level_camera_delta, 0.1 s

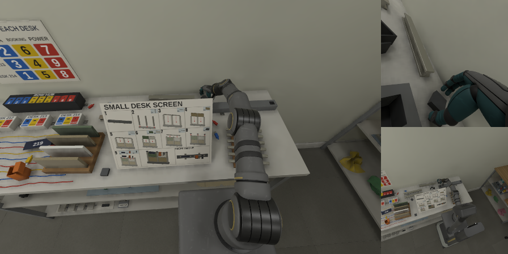R 85 675 718, -11 98 16, -56 -19 81, 45, tips 13 11 104, 18 68 105, 3 68 105. Base. Camera 693, 0 81 59, 100 0 0

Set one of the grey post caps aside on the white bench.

R500500500500500500492t500505500i500495500m500496500 B500500500
